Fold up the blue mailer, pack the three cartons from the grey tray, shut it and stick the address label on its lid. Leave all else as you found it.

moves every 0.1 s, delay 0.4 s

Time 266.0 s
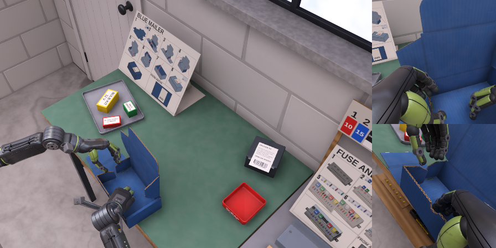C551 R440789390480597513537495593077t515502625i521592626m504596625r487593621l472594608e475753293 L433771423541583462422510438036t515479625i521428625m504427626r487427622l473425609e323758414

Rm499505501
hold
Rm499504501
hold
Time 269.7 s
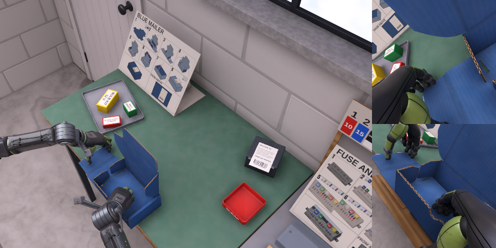C551 R440789391480597513536495593073t515502625i521592626m505589625r488593622l472594608e475753293 L416789444490599494432489427076t515497624i521408625m505404625r487408622l473408608e329751421

L491505494m499510500
Rm496507502 L493505494i500501500
L498500497498499502500i501499500m500507500
L501494500i501499500
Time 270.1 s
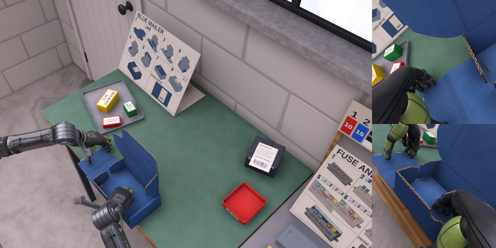C551 R440789391479597513536495593073t515502625i521592626m505588625r487593621l472594608e475753293 L415789444490599494432488427072t515497624i521411625m504408625r487408622l473408608e328750421

L502487501
Rr501500500 L501482501i501498500
Rm497506502 L501486499i500498500m501505499
Lm501499499
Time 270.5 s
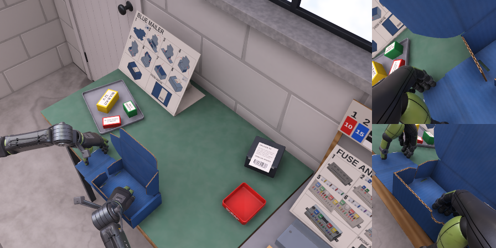C551 R440789391480597513536495593075t515502625i521592626m503592625r487593622l472594608e475753293 L414789443489599493433487427071t515497624i520412626m503410626r487408622l473408608e327750421

Lm501493500
Rm498506502 L501499500m500493500
hold
Rr499500500 Lm500498500
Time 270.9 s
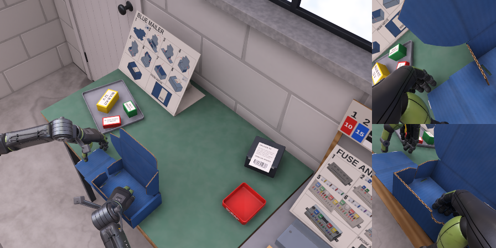C551 R440789391480597513536495593075t515502625i521592626m503592625r488593622l472594608e475753293 L414783444488599492433486427068t515497624i521411626m503417625r487408622l473408608e329748423

L500499498498501496500t500489500i500509500m500512500r500510500l500511501
L500497494494504488500t500487500i500510500m500512500r500511500l500512501e477497498
Rm498507502 L499496490491506481500t500488500i500510500m500512500r500511500l500512500
L499495489490506478500t500490500i500511500r500511500l500503499
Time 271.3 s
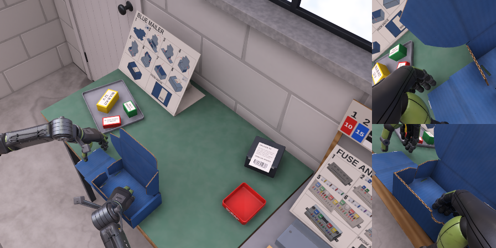C551 R440789391480597513536495593075t515502625i521592626m503592625r488593622l472594608e475753293 L414783443488599492434486427072t515497624i521410626m504411625r487408622l473408608e329748423

L503496486490505478500t500497500i500505500m500505500r500505500l500504500
L510497482489505478500t500498500i500506500m500505500r500506499
L517498477489504481500t500501500m500501500
L523500472490502484500t500493499i500506499m500501500
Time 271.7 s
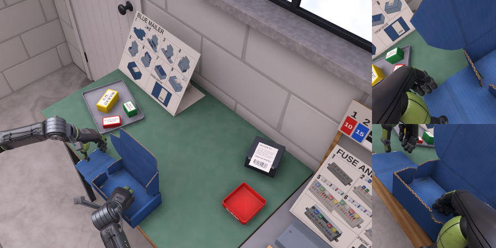C551 R440789391480597513536495593075t515502625i521592626m504592625r488593622l472594608e475753293 L414782441503599485428491431050t515486624i521419626m504421625r487419622l473420609e321748422

L526501469494498488500t500497500i500501500m500501500l500501500
L525503470502492492500t500493499i500504499m500503499
L525502474509487495500t500501500i500498500m500501500
L527502480512485495500i500498500
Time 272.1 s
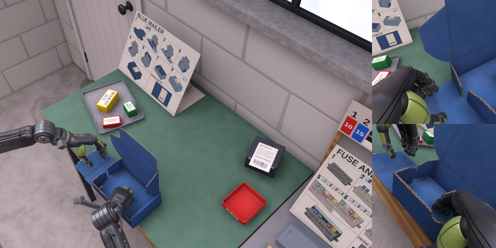C551 R440789391480597513537495593075t515502625i521592626m504592625r487593622l472594608e475753293 L419781433532590469423505436040t515482624i521427626m504427625r487426621l473424609e311750417

L528501488511486495500t500503501i500496501
L526502496509488496500i500497500
L520502501506492497500
Rr500499499 L511501501t501501500
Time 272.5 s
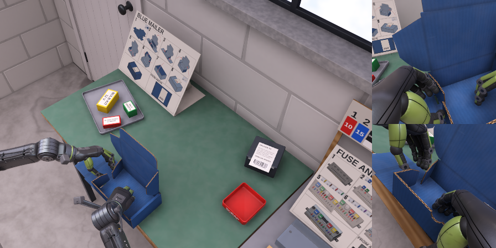C551 R440789391480597513537495593075t515502625i521592626m504592625r487593622l472594608e475753293 L430781421546585474431516430032t515477624i521430625m504428625r487427621l473425609e316762409

L498493500498502501500t501500500i500501500
Rr500499500 L484479498492508505500m500497501
L474469502487512506500
L470470510484513505500m500499500
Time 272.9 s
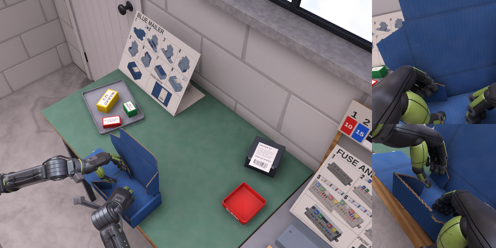C551 R440789391480597513537495593075t515502625i521592626m504592625r487593622l472594608e475753293 L440782418554584494445530422037t514479625i521427625m504429625r487427621l473425609e328774398

L468478519484510501500
Rr500501500 L464490528486506497500
Rm498506502 L468498528490502496500
L483500516495501497500
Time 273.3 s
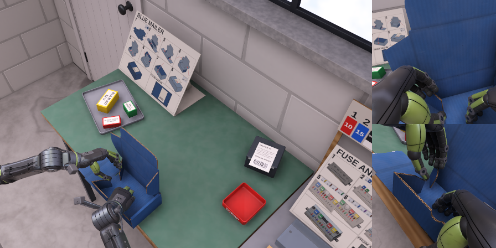C551 R440789390480597513537495593076t515502625i521592626m504593625r487592621l472594608e475753293 L435774418549585481437520425037t515479625i521428625m504427626r487427621l473425609e324767406

hold
Rm498505502 L502500500
hold
L498502502502503498500t500502500i500497500m500498500r500497500l500497500
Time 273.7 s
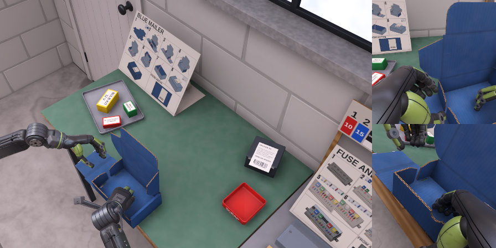C551 R440789391480597513537495593075t515502625i521592626m504593625r487592621l472594608e475753293 L420769427549578460431507428037t515479625i521428625m504427625r487427621l473425609e308754412

L491507506505510492500
L486510509508515487500t500505500i500495500m500495500r500495500l500495500
L483510512510516485500e486503488
L483510512511516485500t500506500i500495500m500494500r500494500l500495500e496516483
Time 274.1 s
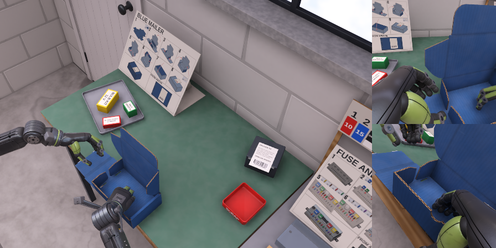C551 R440789391480597513537495593075t515502625i521592626m504593625r487593621l472594608e475753293 L419768428550576459430507429037t515479625i521428625m504427625r487427621l473425609e306753412

L483510511511517485500i500496500
L483509510511518485500t500506500i500494500m500495500r500494500l500495500
L482509509511518485500l500496500
L482509509511517486500t500506500i500494500m500495500r500495500l500494500
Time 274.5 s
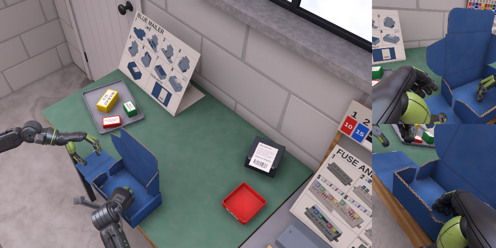C551 R440789391480597513537495593075t515502625i521592626m504593625r487593621l472594608e475753293 L413772431554573457421526444045t515483625i521423625m504423625r487423621l473420609e300752409

L481510509510517486500
Rm498505502 L484512509509515487500t500505500i500495500m500494500r500495500
Rm498504502 L491518510507511491500t500504500l500498499
L500522510504506495500t500505500i500495500m500494500r500494500l500495498
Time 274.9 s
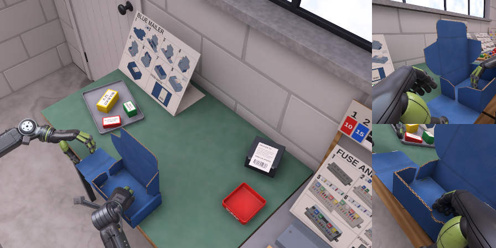C551 R440789391480597513537495593075t515502625i521592626m504593625r487593621l472594608e475753293 L405776435558567454419551471057t515489625i521417625m504417625r487416621l472415609e304762402

L508525509t500504500
L514521504501501500500t500506500i500494500m500495500r500494500l500496498
L520513494i500496500l500497499
L522502487t500506500i500495500m500495500r501495500l500496499
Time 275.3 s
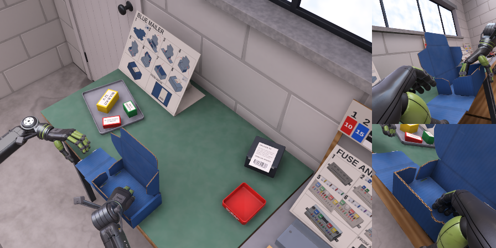C551 R440789391480597513537495593075t515502625i521592626m504592625r487593621l472594608e475753293 L398782439561562450427568495068t515494625i521412625m504411625r487411621l472410609e312765403

L521492486l500496499
L516482490500499501500t500505500i500495500m500494500r500495500l500496498
L512473495499499501500
L510472500496497503500t501505499i500495500m500494500r500495500l500496498e493493506
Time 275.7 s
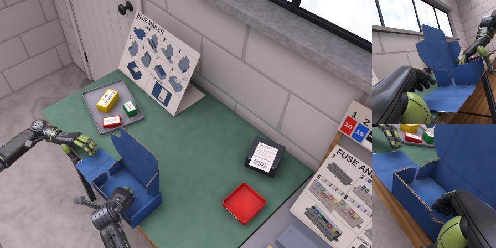C551 R440789391480597513537495593075t515502625i521592626m504592625r487593621l472594608e475753293 L403790440560561449428569498080t515501625i521406625m504406625r487405621l472405607e321767404

L513478504491493507500r500496500
L515485507486490510500t501503499i500498500l500498499
L515490509484488511500i500499500
L514493509483487512500
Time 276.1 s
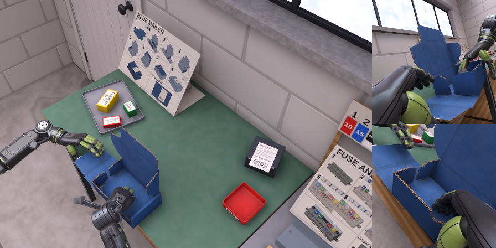C551 R440789391480597513537495593075t515502625i521592626m504592625r487593621l472594608e475753293 L410783436560562449427569497093t514508624i521400625m504400625r487400621l472400605e321768404

L513495509483487513500
L511497506484488512500t500498501
L508499501486490511500
L506500497488491511500t500497501
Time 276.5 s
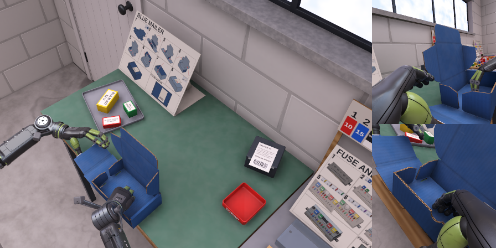C551 R440789391480597513537495593075t515502625i521592626m504592625r487593621l472594608e475753293 L416776438559560446421556476096t515512623i521397625m504396625r487396621l472398603e319765406

L505501496488492510500
L505501496488492510500
L505501496489492510500t502498500
L505501497489492510500
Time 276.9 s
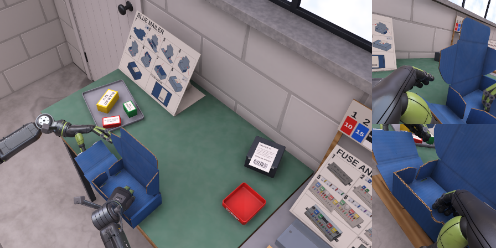C551 R440789391480597513537495593075t515502625i521592626m504592625r487593621l472594608e475753293 L420775441558557442419533451096t515512623i521396625m504396625r487396621l472397603e316761409

L506502496488492510500
L507502496488494510500
L510502495487497509500
Rm497505502 L512503495486499508500t502499500
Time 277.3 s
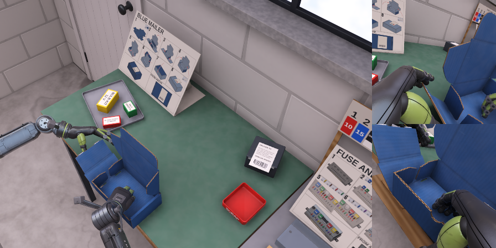C551 R440789391480597513537495593075t515502625i521592626m504592625r487593621l472594608e475753293 L421775440557556440422514439096t514510624i521396625m504396625r487396621l472397603e313757412

L514503494485502506500t503498500
L515502493486505504500t503496501
L515501493487508502500
L515500492489510500500
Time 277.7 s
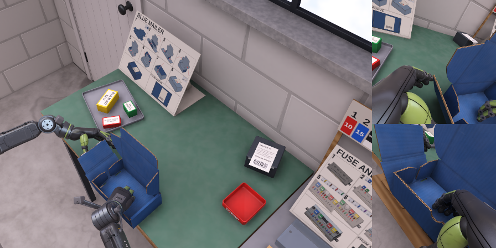C551 R440789391480597513537495593075t515502625i521592626m504592625r487593621l472594608e475753293 L424776438554552434428489432096t514510623i521396625m504396625r487396621l472397603e314754415

L515500491490512498500
L514499489491509497500
L512498488491501498500
L508498489492496500500t501498500
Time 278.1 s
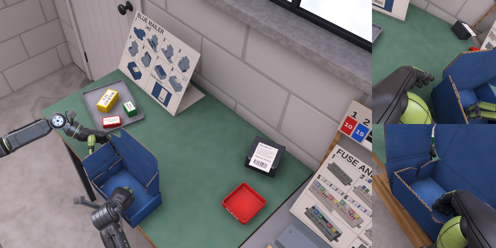C551 R440789391480597513537495593075t515502625i521592626m504592625r487593621l472594608e475753293 L428777435548542423425473439096t516509623i521396625m504396625r487396621l472397603e324755417

Rm498506501
L501499498
hold
Rm498505502
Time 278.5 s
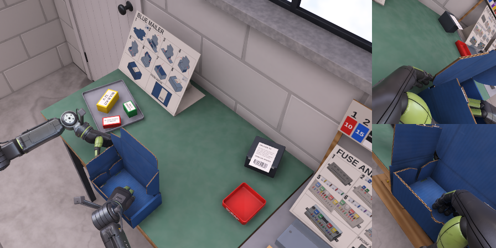C551 R440789391480597513537495593075t515502625i521592626m504592625r487593621l472594608e475753293 L435776429538526411417467455096t516507624i521396625m504396625r487396621l472397603e334757417

hold
Rr500499500
Lt501500500
Rr500499501 Lt500500501
hold
Lt500499500
Rm498505502 L501500499
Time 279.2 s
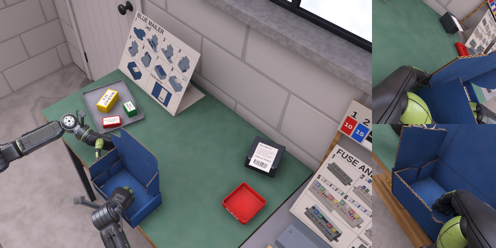C551 R440789391480597513537495593075t515502625i521592626m504592625r488593621l472594608e475753293 L435776428540523411419465454095t516506623i521396625m504396625r487396621l472397603e333758416

L502500497501494502500e489498501
L504500494502487503500
L504501491504485502500
L503502490507485500500
L503503490509487499500
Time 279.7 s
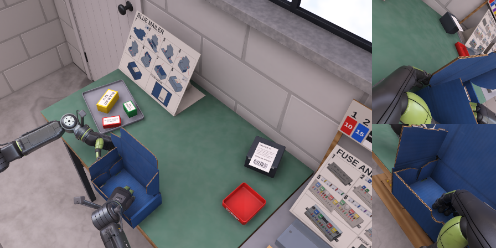C551 R440789391480597513537495593075t515502625i521592626m504592625r488593622l472594608e475753293 L435775428540523411419465454094t516506624i521396625m504396625r487396621l472397603e333758416

L503504488510489499500
Rm498506502 L502505489511491503500
L500505492511493509500
Rr500500499 L500505495511494512500t496500500
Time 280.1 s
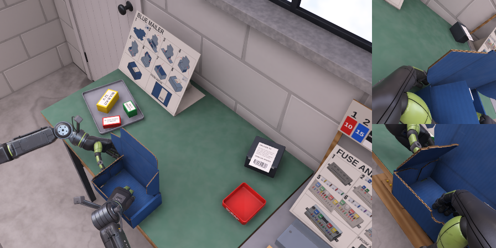C551 R440789391480597513537495593075t515502625i521592626m504592625r488592622l472594608e475753293 L437776427554528421429465439095t516506623i521396625m504396625r487396621l472397603e324758415

L500505496512494512500t496500500
L500505497514495510500t495500500i500501501
L501505498515495508500t495499500
Rr500500501 L501504499515494507500t494499500i501502501
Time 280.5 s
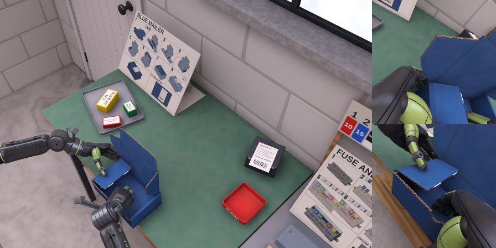C551 R440789391480597513537495593075t515502625i521592626m504592625r488593622l472594608e475753293 L437778424564543436441474424095t519506624i521395625m504396625r487396621l472397603e318756415

L500503501515493508500
L500502503514492509500
L500502505513491510500t494498500
L500501506512490510500t494497500
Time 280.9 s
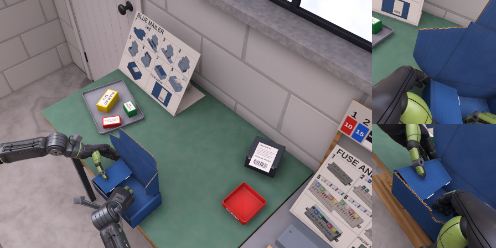C551 R440789391480597513537495593075t515502625i521592626m504592625r488592621l472594608e475753293 L436780424560563451451480415095t517506624i520396625m504396625r487396621l472397603e320755416

Rr500499500 L499501507512489510500
Rm498504502 L499501508511488510500t494496500i500499500
L499502508511488510500t494493502i500502500m500503500r500503500l500502501e522503500
L499501505509491508500
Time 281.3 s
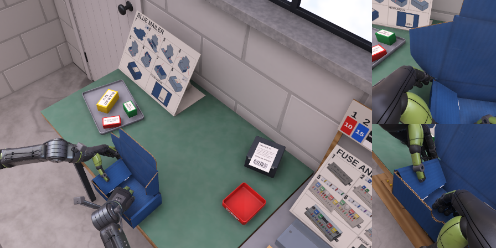C551 R440789390480597513537495593076t515502625i521592626m504593625r488593622l472594608e475753293 L436780425556577470463492408096t517509623i521398625m504396625r487396621l472397603e324758415

L498501501506494506500t496492503i499501500m500503500r500504500l500502501
Rm498504502r499499499 L498502499504496505500t500494501i500499499m500504500r500504500
L498502498504496504500t501494501m500505500r500506500
Rm498503502 L498502498504496504500t500497500m500505500r500504500
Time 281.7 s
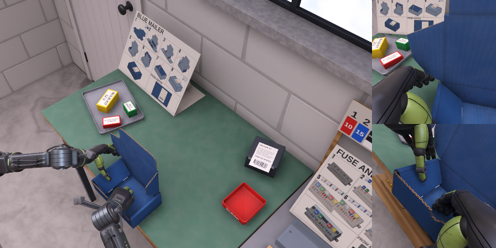C551 R440789390480597513537495593076t515502625i521592626m504593625r488593622l472594608e475753293 L435780427548587491479502402096t515510623i522398626m504397625r487396621l472398603e333760414

L499502497504496504500i500500498m500505500r500505500l500503502
Rr501501501 L499502497504496504500i500503498m500504500l500506503
L499502497504496505500t498495499i500492498m500505500r500505500l500497498
L499502497504497504500t498498500i500496499m500501500l500501500
